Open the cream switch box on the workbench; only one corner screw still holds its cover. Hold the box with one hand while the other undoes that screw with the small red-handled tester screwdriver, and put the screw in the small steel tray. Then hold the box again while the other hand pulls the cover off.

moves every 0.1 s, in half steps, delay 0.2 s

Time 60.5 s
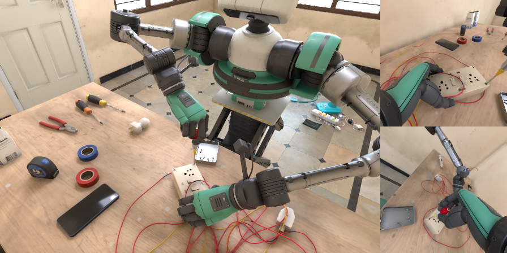C538 R505601367504600496575494434003t516536623i524555626m504554624r490541557l481537558e445554458 L508632338477582552592501539069t516496625i521411626m504411625r488410621l472415609e623583343

R500502498499382506500e546522403
R500500498501380506500
R500502498502382508500e572500402
R500502498500390508500
R500500498499428506500
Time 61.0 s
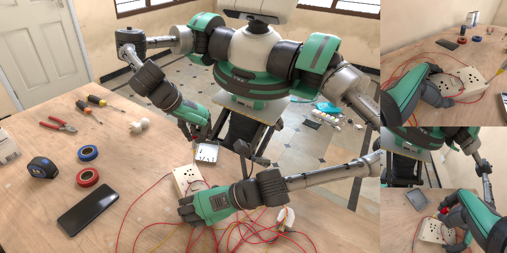C538 R505601367503600499596497528003t516536623i524555626m504554624r490541557l481537558e453563437 L508632338477582552592501539069t516496625i521411626m504411625r488410621l472415609e623583342

R500502498501470504500
hold
hold
R498500500500516502500
R500498500500532500500e478494523
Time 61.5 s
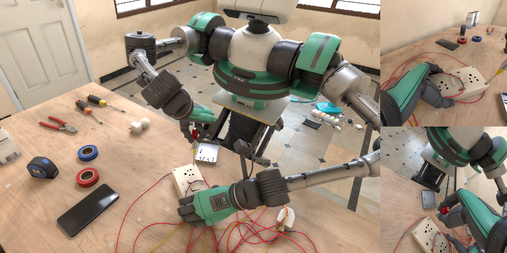C538 R505601367501600500576500565003t516536623i524555626m504554624r490541557l481537558e464562425 L508632338477582552592501539069t516496625i521411626m504411625r488410621l472415609e623583343

R498494500500536498500
R498490500500536498500
R500490502500564498500
R500494502499598496500e439496581
R500496502498618492500
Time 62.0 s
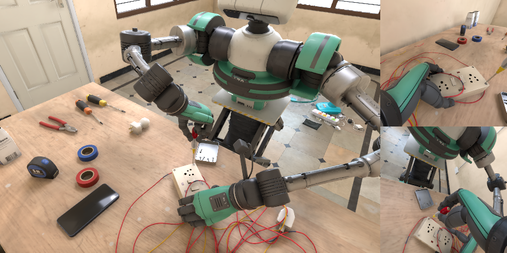C538 R505599367501600500591499541003t516537623i524555626m504554624r490541557l481537558e459562429 L508632338477582552592501539069t516496625i521411626m504411625r488410621l472415609e623583343

R501496504498620492500e445480605
R502498502498614492500
R502498502498608492500e477450582
R502498502498598492500 Le498494498
R502498502499588494500e509424545
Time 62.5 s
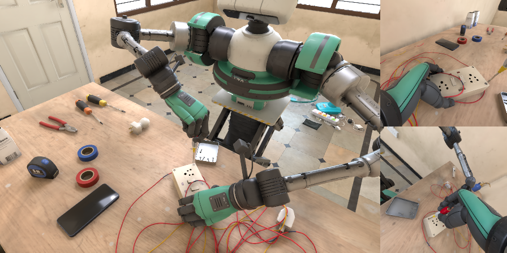C538 R505599367504600497583495444003t516537623i524555626m504554624r490541557l481537558e446558452 L508632338477582552592501539069t516496625i521411626m504411625r488410621l472415609e623583342

R502498500499582496500
R502502502499580496500
R502500500499582496500e523454491
R502500500501584496500e514490469
R502498498501596496500e515504444
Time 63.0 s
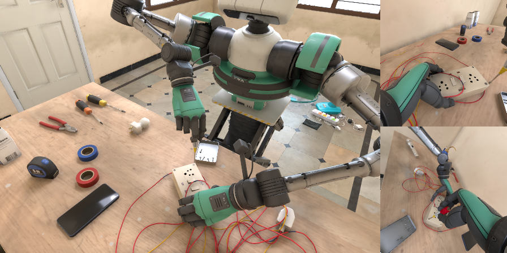C538 R505599367504600492520492402003t516537623i524555626m504554624r490541557l481537558e448541462 L508632338477582552592501539069t516496625i521411626m504411625r488410621l472415609e623582342

R499500496501612494500
R499498494499620494500e563464408
R499498494499620496500
R500500498500592498500
R500504500502558500500e544490453
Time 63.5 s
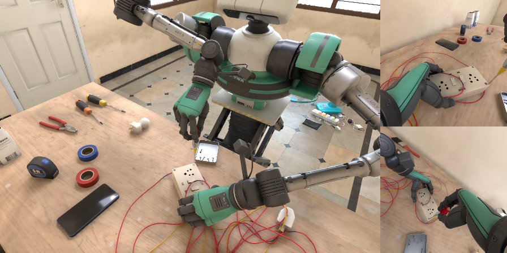C538 R505599366501599489426493434003t516537623i524555626m504554624r490541557l481537558e460534443 L508632338477582552592501539069t516496625i521411626m504411625r488410621l472415609e623582342

R498504500502528500500
hold
hold
R500500500
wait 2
R500502500
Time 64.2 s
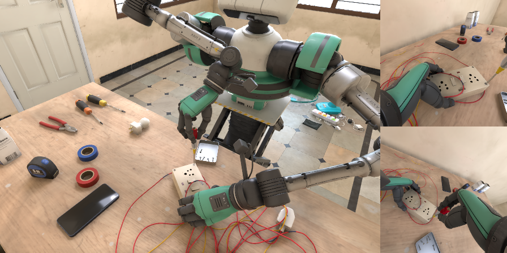C538 R505599366499599489411494456003t516537623i524555626m504554624r490541557l481537558e466533437 L508632338477582552592501539069t516496625i522411626m504411625r488410621l472415609e623582342

R502504502
R502504502
R500502500
R498502498500498500500
R498502498500496500500
R498502498500494500500
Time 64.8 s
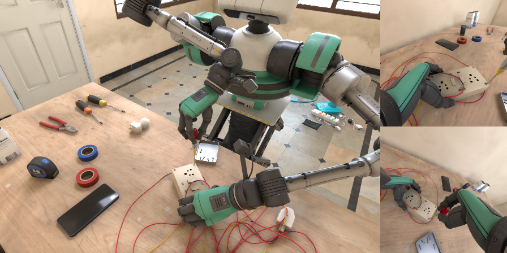C538 R506600366498599489411494455003t516537623i524555626m504554624r490541557l481537558e466533436 L508632338477582552592501539069t516496625i522411626m504411625r488410621l472415609e623582342

R498502498500494500500
R498502498500494500500
R498502500500494500500
R498502500500490500500
R500502502500486502500
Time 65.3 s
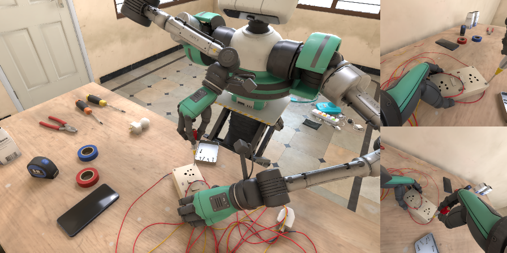C538 R505600366499599489413494451003t516537623i524555626m504554624r490541557l481537558e465534437 L508632338477582552592501539069t516496625i522411626m504411625r488410621l472415609e623582342

R500502500500490500500
R500502500
hold
hold
R502502500500506502500
